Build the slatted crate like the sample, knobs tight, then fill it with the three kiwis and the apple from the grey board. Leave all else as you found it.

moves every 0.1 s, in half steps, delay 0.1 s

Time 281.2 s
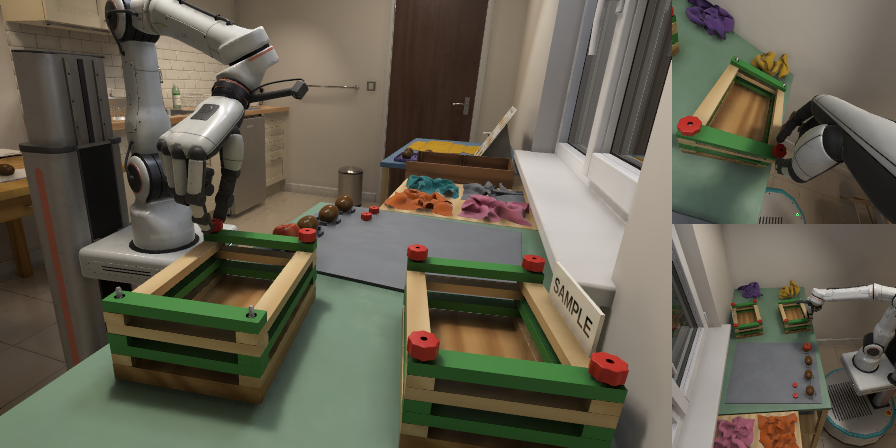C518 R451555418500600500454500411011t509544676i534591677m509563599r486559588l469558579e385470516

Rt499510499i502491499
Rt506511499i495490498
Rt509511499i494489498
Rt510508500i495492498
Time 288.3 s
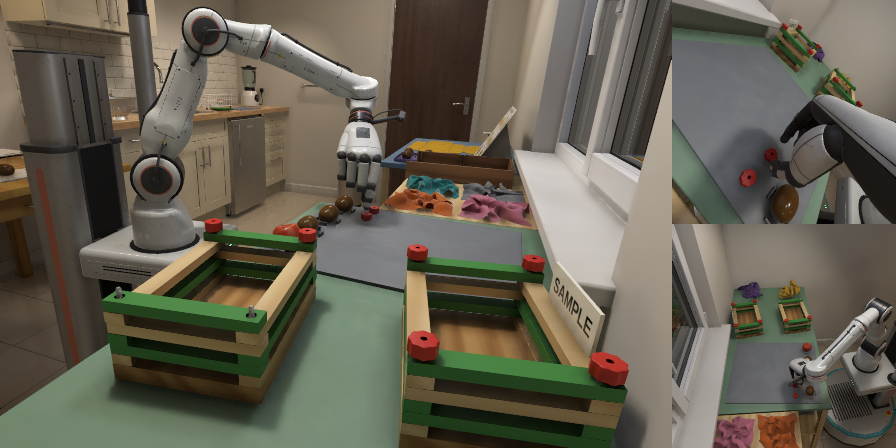C518 R523571513499600499498499400022t521536676i522597678m509562606r486557593l470555585e424476519

hold
hold
hold
R499514496
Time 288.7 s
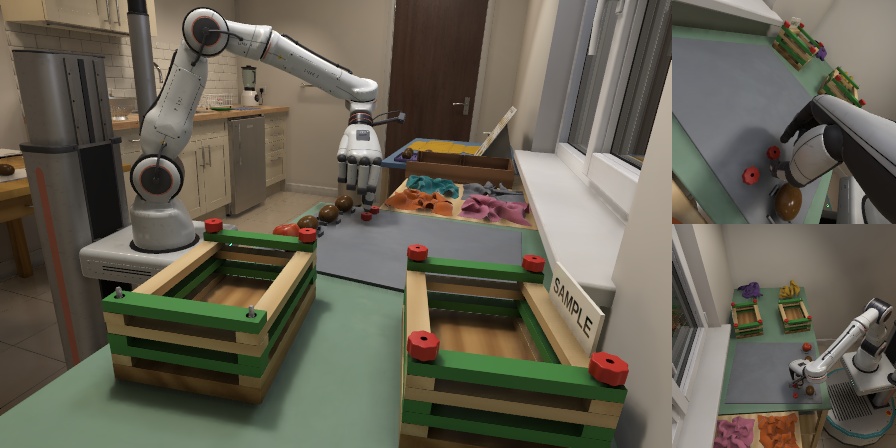C518 R523572513500600500498500400022t521536676i522597678m509562606r486557593l470555585e424476519

R501528492500502500500
R499532493
R499524496
R496512498
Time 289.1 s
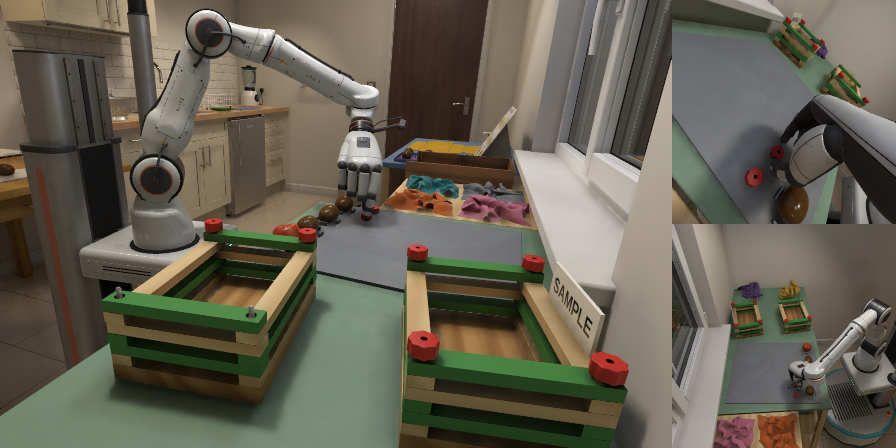C518 R523577512500600500497500400022t521536676i522597678m509562606r486557593l470555585e426477519

hold
R499498498
hold
Rt500502500i500499500
Rt500504500i500496500
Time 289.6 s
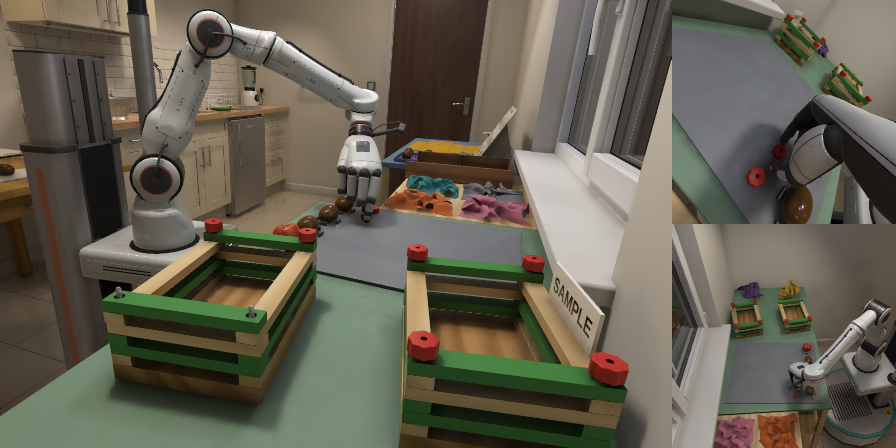C518 R523579512500600500497500400022t521536676i522597678m509562606r486557593l470555585e427477520

hold
Rt500503500i500496500
Rt500503500i500496500
Ri500496500
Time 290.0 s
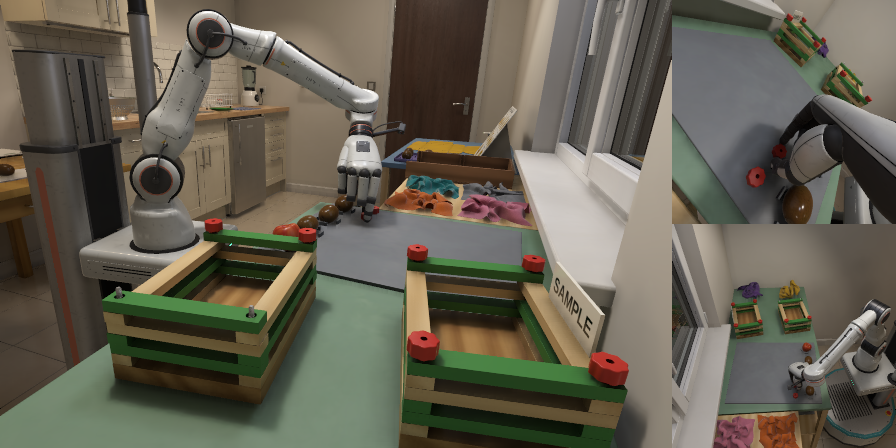C518 R523579512500600500497500400016t522540676i522593678m509562606r486557593l470555585e427477520

Rt500503500i500496500
Rt500503500i500496500
Ri500496500
Rt499500500i500498499
Rt500504499i500494498m500500498r500500498l500500498
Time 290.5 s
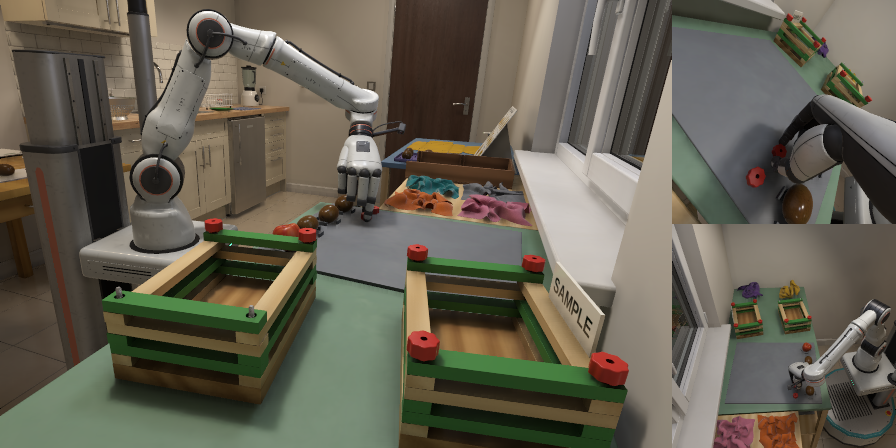C518 R523579512500600500497500400011t522543676i522589678m509562606r486557593l470555585e427477520

Rt501510497i501490497m500499495r500500496l501500496
R497496497t501512497i501490497r500500496
R495480488t501512497i502490497m500500495r499500496l501501496
R489462472m500500495r499500496l501501496
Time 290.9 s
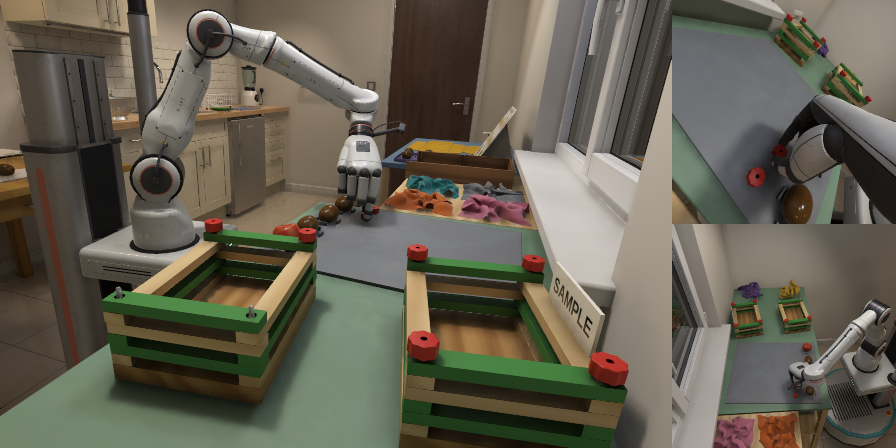C518 R523579512500600500497500400009t522544676i522587678m509561602r486557590l470556581e427477519

R481454442r500501496
R473456414i501490497m500500496r500501496l500501497
R472462400m500500496r500501496l500501497
R469464397
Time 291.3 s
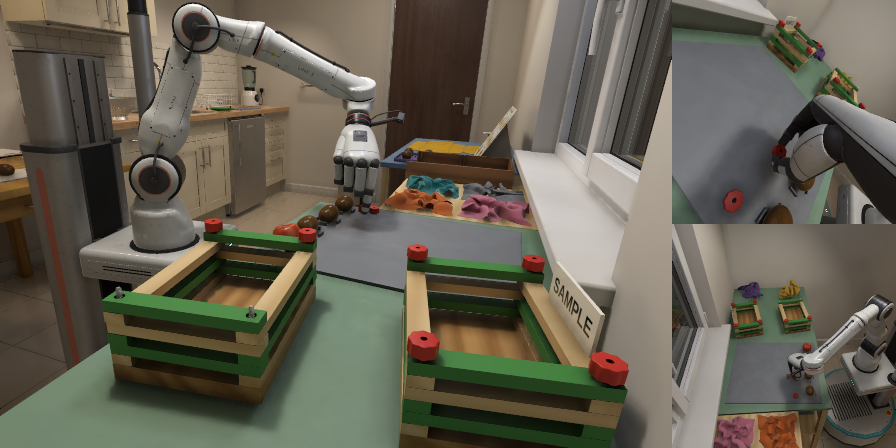C518 R520571501500600500498500400009t522544676i523587678m509562597r486558585l470557577e419474515

R468466396m500500496r500501497l500501497
R468468396
R469468394m500501497r499502498l500501498
R469468394
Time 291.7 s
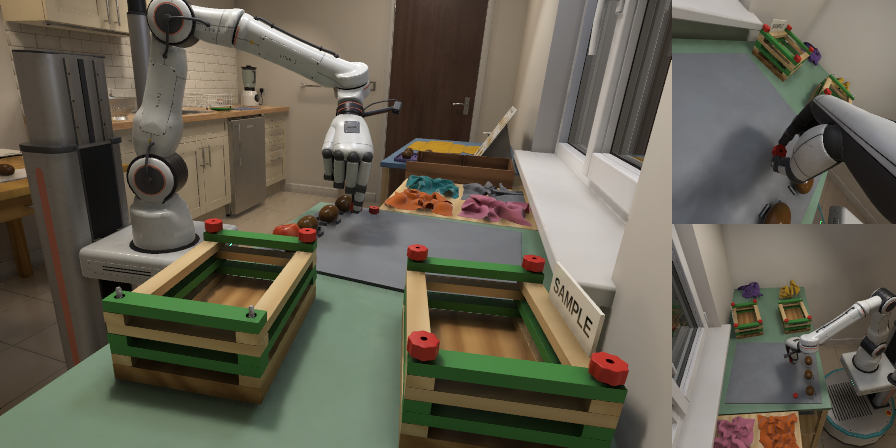C518 R513564479500600501498501400009t522544676i522587677m509562592r486559581l469558573e410471510

R468468396m500502498r499502499l500501499
R468468396
R469468397
R469468397
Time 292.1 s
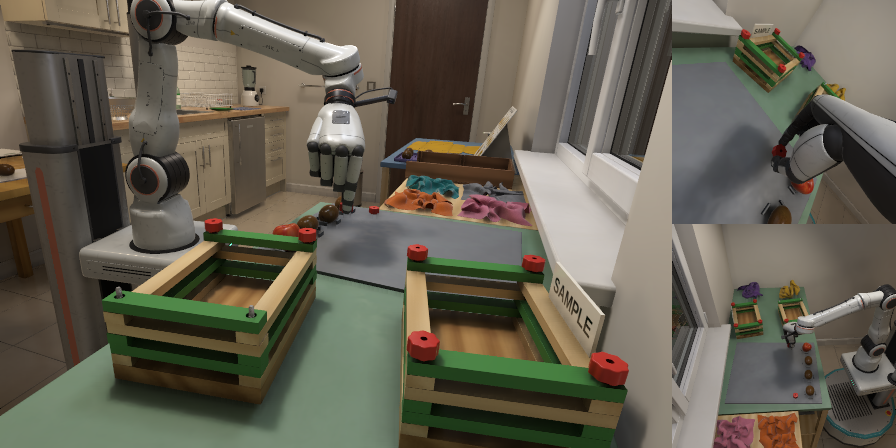C518 R507557456500600501498501400010t522544676i522587677m509564589r485560580l469559572e403470508

R469470397
R470468396
R469468394
R469468397
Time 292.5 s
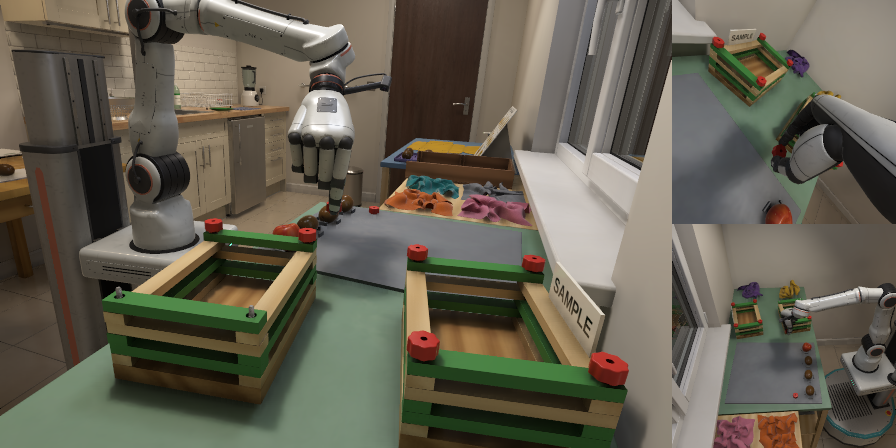C518 R500550433500600501498501400010t522544676i522587677m509564589r485561580l469560572e402470506

R469468397
R469468394
R470472396
R469476394
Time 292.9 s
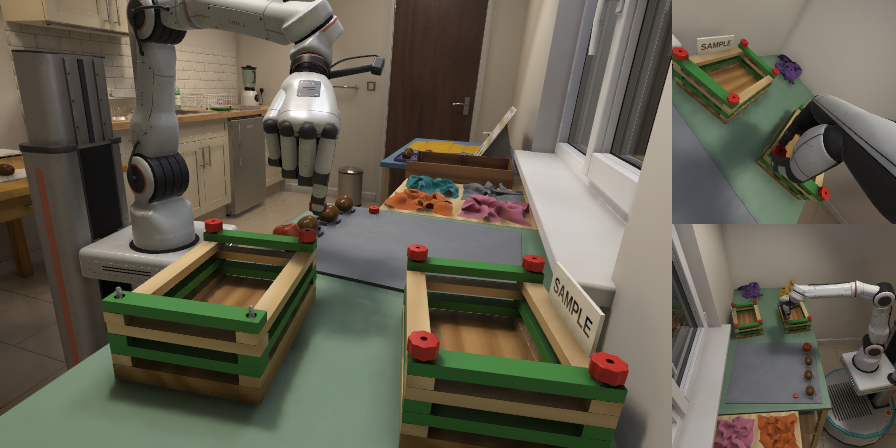C518 R493544411500600501498501400010t522544676i522587677m509564589r485561580l469560572e404471502

R468488393
R468498393
R468506393
R469508392
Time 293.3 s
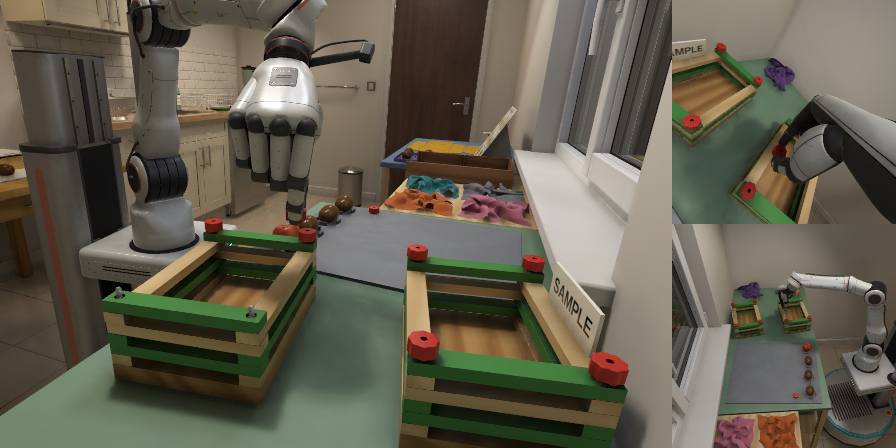C518 R487541388500600502498502400010t522544676i522587677m509564589r485561580l469560572e409473493

R471510393
R470510396
R473512407
R476514420
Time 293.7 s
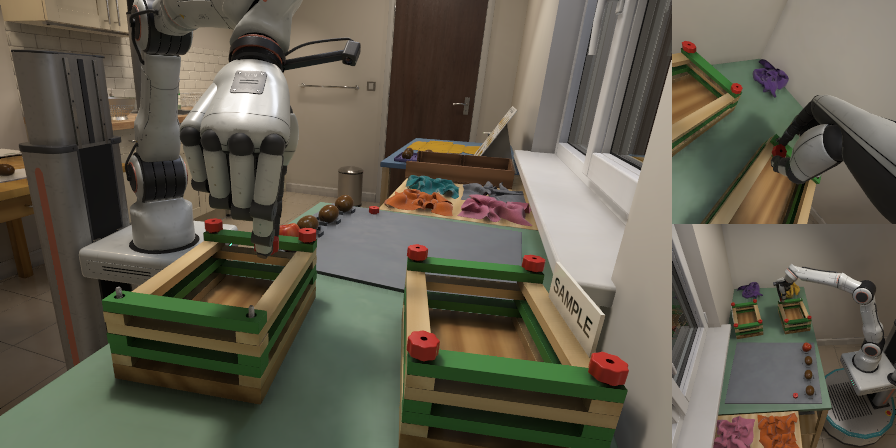C518 R480543365500600502498502400010t522544676i522587677m509564589r485561580l469560572e414477480

R485516447
R492518470
R498510489
R499502498
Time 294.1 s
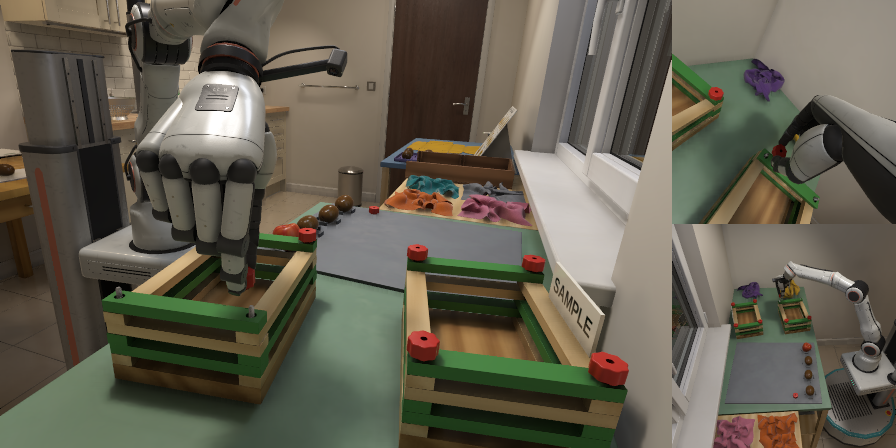C518 R476547352500600501498501400010t522544676i522587677m509564589r485561580l469560572e416482472

R500498503497500500500
R500498503497500500500
hold
hold
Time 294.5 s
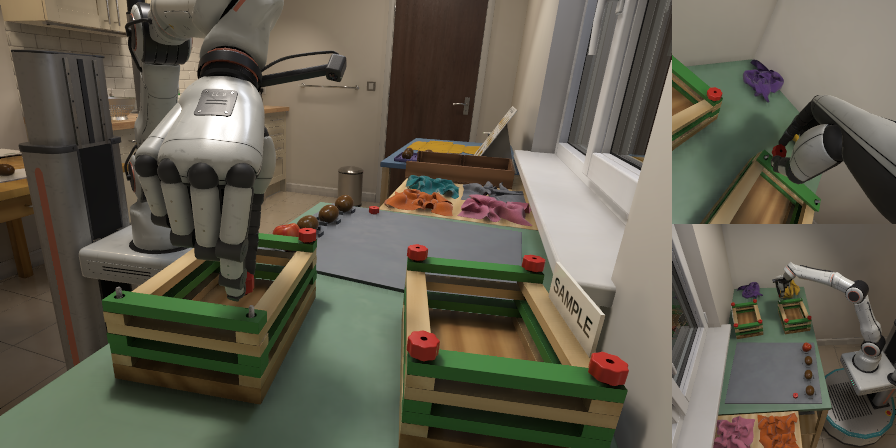C518 R476547351500600500497500400010t522544676i522587677m509564589r485561580l469560572e416481472

hold
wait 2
R500498506
hold
hold
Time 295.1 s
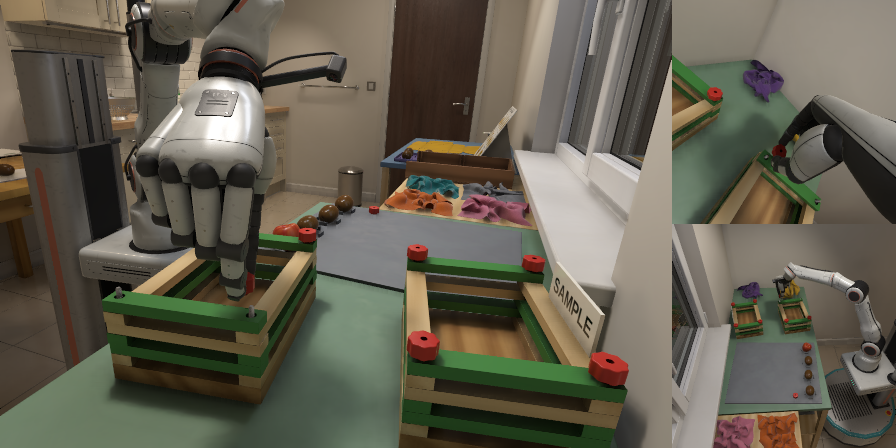C518 R476547352500600500498500400010t522544676i522587677m509564589r485561580l469560572e416481472

hold
R500498503
R502502506
R507504508
R507504508
